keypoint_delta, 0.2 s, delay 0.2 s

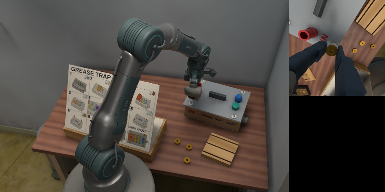R 163 1010 966, -1 100 -1, -23 -1 -97, 27. Base. Camera 1197, -4 72 69, 100 6 0

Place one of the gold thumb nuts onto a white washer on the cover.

R539488592482499495521500506
